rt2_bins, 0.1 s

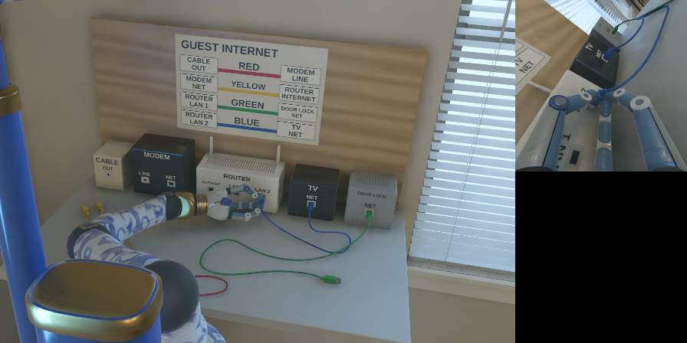R 699 -56 48, 44 -89 -9, -12 4 -99, 8, tips 0 -15 147, 11 7 145, 0 8 142. Base. Camera -609 -238 848, 87 12 -47, 16 -99 4

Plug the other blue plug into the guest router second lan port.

0 129 128 128 128 128 128 216 128 128 128 128 128 128 128 128 128 128 128 128
